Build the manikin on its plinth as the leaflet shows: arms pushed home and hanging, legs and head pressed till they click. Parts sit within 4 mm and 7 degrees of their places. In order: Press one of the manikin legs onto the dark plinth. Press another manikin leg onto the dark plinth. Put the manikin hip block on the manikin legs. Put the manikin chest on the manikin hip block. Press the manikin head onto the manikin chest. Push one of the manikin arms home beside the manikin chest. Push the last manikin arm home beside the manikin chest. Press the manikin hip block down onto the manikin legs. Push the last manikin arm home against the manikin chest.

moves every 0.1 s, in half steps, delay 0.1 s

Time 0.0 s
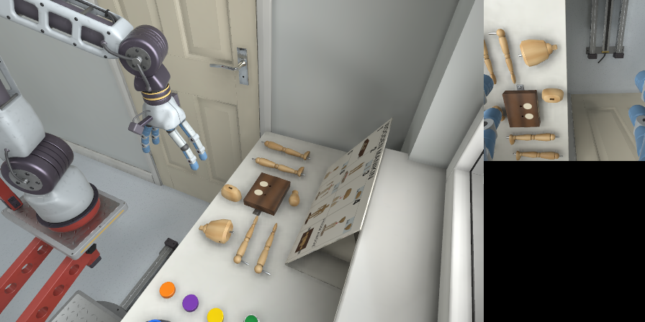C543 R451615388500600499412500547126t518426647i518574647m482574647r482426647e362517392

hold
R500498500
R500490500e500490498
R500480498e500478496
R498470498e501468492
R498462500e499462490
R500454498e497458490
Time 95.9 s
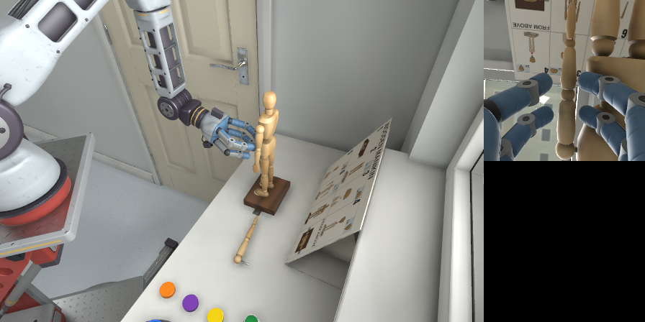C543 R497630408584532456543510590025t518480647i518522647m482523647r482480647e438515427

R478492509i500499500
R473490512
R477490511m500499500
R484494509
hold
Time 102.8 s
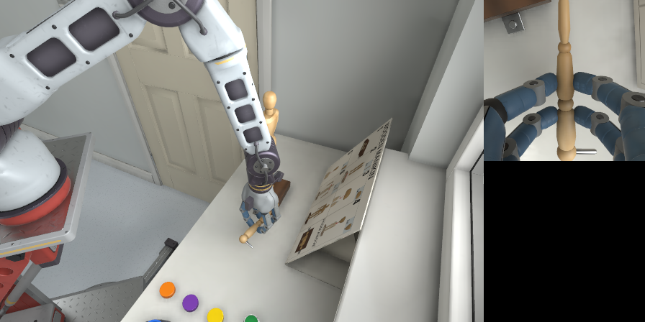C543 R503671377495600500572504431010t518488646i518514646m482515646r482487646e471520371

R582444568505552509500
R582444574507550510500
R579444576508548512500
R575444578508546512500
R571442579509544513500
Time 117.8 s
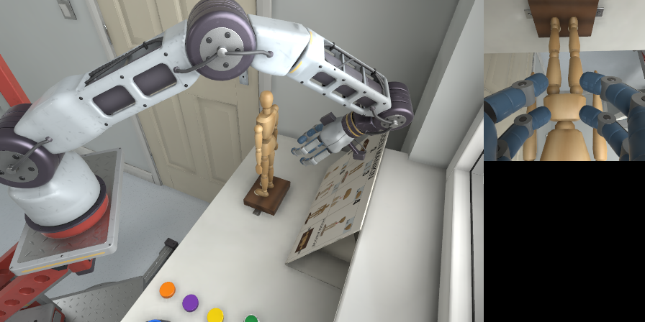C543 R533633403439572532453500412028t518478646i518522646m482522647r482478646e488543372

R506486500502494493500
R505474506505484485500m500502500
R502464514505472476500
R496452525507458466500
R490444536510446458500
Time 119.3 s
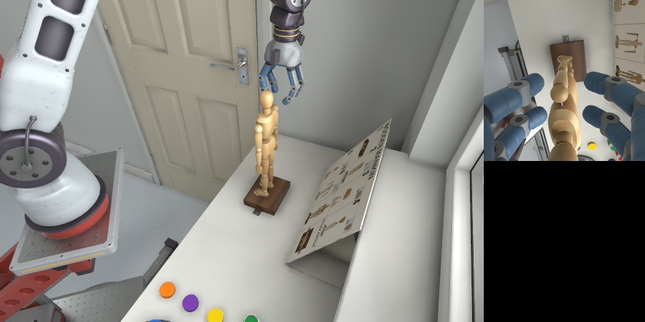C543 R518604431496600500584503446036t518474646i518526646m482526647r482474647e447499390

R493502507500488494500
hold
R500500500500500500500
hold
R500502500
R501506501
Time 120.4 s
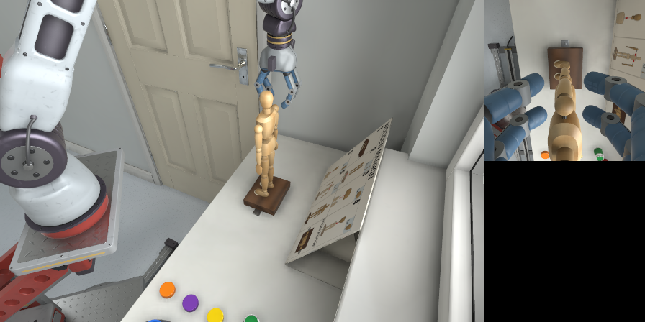C543 R518610433499600500589501454036t518474646i518526646m482526647r482474647e446499392

R500516500
R500510500
R500504500
hold
hold
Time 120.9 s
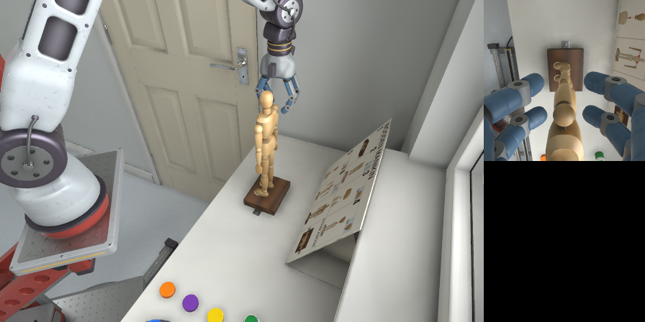C543 R518613433499600500589501454036t518474646i518526646m482526647r482474647e447500392

Rt500501500i500499500m500498500r500502500
Rt500505500i500495500m500495500r500505500
R500502500m500495500
Rt500505500i500495500m500495500r500505500
Rt500505500i500495500m500495500r500505500
Rt500504500i500496500m500495500r500505500
Rt500504500i500495500m500495500r500505500
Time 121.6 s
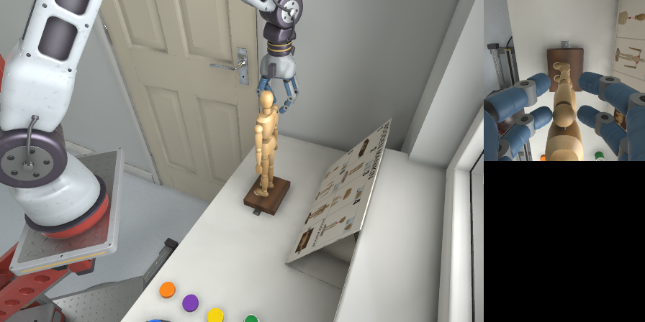C543 R518613433499600500589501454023t518481646i518520646m482520647r482480647e447500392

Rt500504500i500495500m500495500r500505500
Rt500504500i500495500m500499500r500500499
Rt500504500i500495500r500500499
Rt500504500i500495500m500500499
Rt500504500i500495500
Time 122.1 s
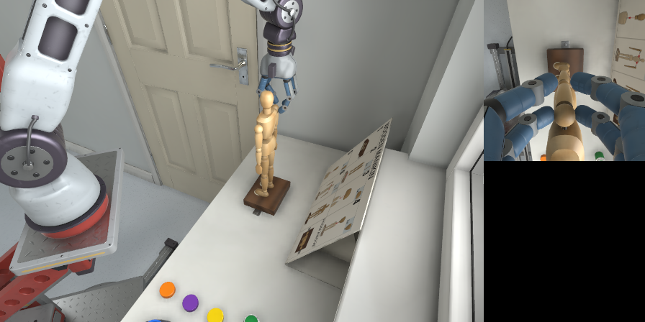C543 R518613433499600500589501454010t518487646i518513646m482517647r482482647e447500392

Rt500504500i500495500r500500501
Rt500504500i500495500r500500501
Rt500504500i500495500r500501500
Rt500501499i500497498m500496499r500505498
Rt500504497i500493496m500491497r500510496
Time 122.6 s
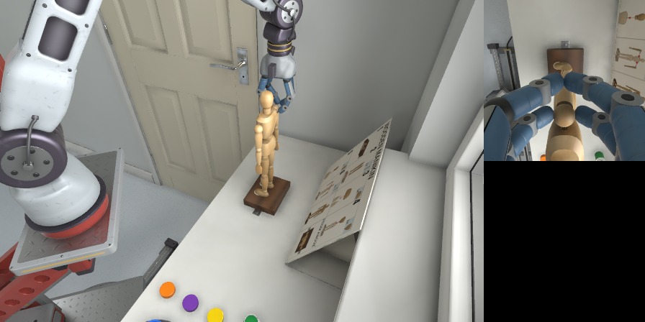C543 R518613433499600500589501454000t518493647i518507647m482517647r482482647e447500392

Rt500502498i500496497m500495498r500506498
Rt500502499
Ri500497499
hold
hold
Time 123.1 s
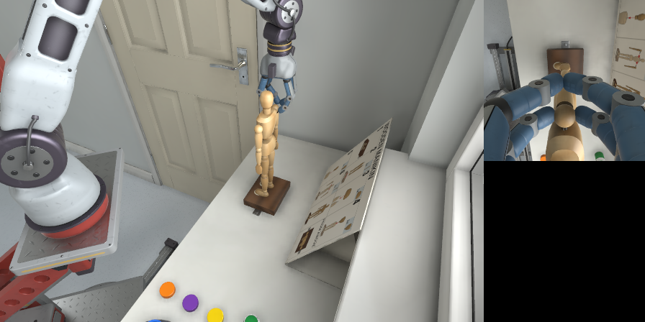C543 R518613433499600500589501454000t518493646i518506646m482516646r482483646e447500392

Rm500495499
hold
hold
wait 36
R500500500501502499500
R500498500503502497500
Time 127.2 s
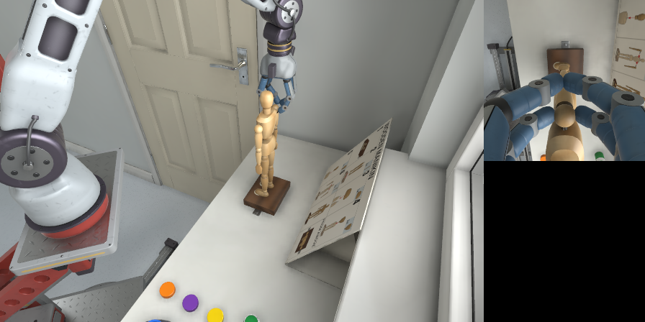C543 R518613433499600500589501454000t518493646i518506646m482516647r482483646e447500392

R499498499504500499500
R499498499506500497500
R500498500506500497500
R500496500506500497500
R500500497
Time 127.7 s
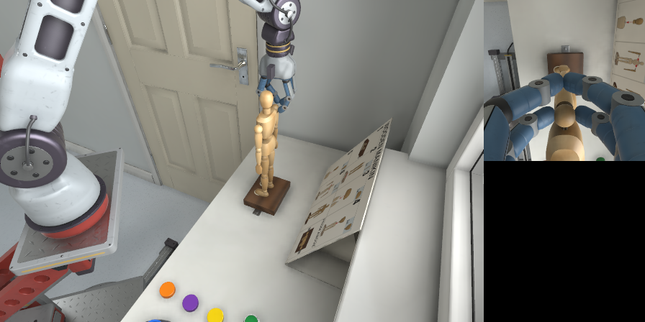C543 R518613433502600504588500453000t518493646i518506646m482516647r482483646e446499391

hold
R499500499
hold
hold
hold
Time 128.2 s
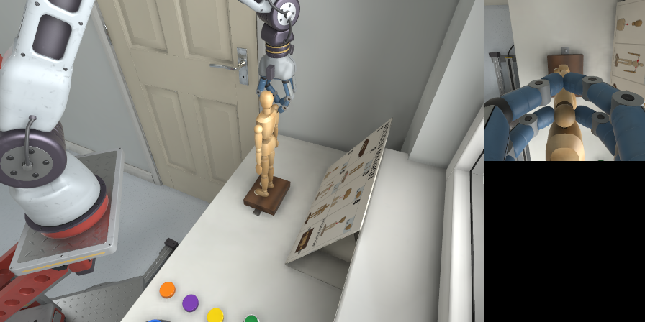C543 R518613433502600506588501453000t518493646i518506646m482516647r482483646e446498390

hold
Ri500497499r500504499
R500498500t500496500i500503500m500499499r500501499
Rt500488501i500513501m500505500r500495500
Rt500483501i500518501m500508500r500492500
Rm500508500
Ri500509500m500505500
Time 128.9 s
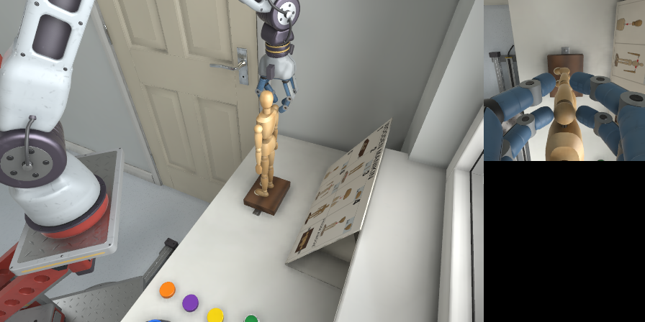C543 R518612433502600506588501453018t518482647i518516647m482520646r482479646e446498390

hold
R500498500
R499490499
R499480499
R499468499
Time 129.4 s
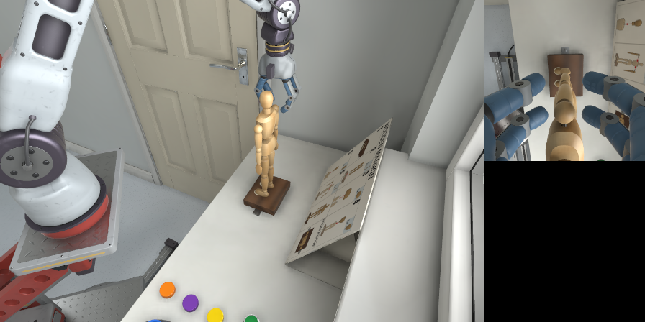C543 R517611433502600506588501453034t518475647i518525647m482525647r482475646e445498390

R499460499
R499464499
R501474499
hold
R500496500
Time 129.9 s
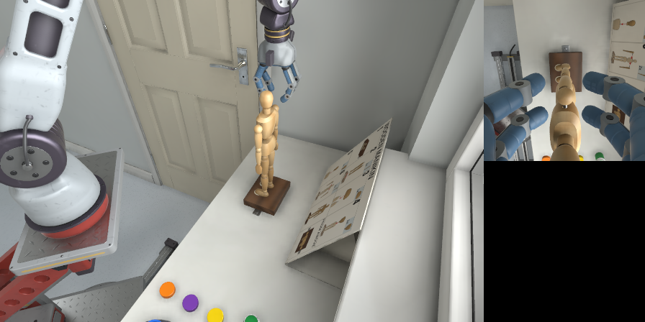C543 R517603432502600506588501453034t518475647i518525647m482525647r482475646e442495388

hold
hold
R505496509
R512488522
R520478539
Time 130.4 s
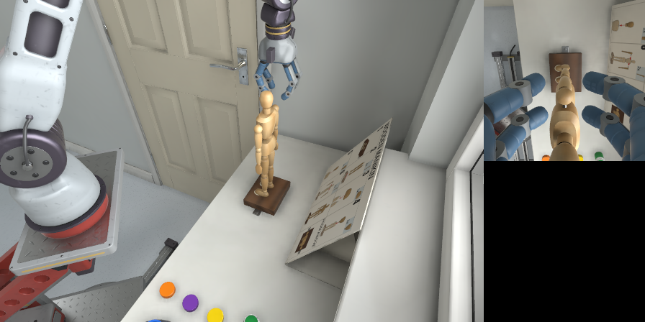C543 R518602433502600506588501453034t518475647i518525647m482525647r482475646e442495388

R528470551
R531468556
R529470555
R524476543
R516484529
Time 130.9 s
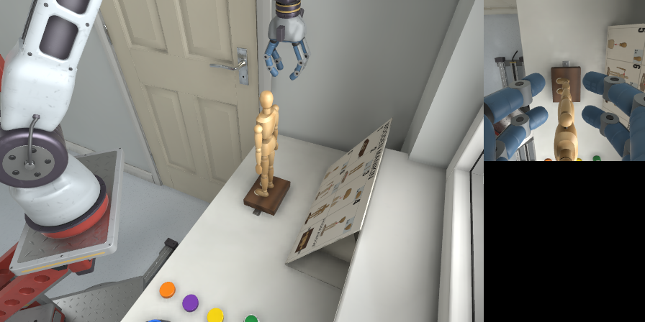C543 R525594447502600505588500453034t518475647i518525647m482525647r482475646e446500395

R507492516
hold
hold
hold
hold
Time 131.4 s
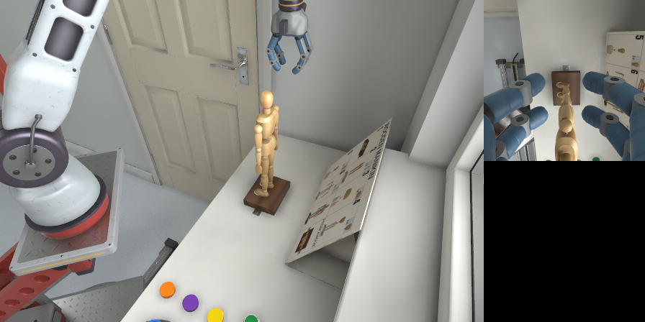C543 R527592450502600506588500453034t518475647i518525647m482525647r482475646e448502397

hold
hold
hold
hold
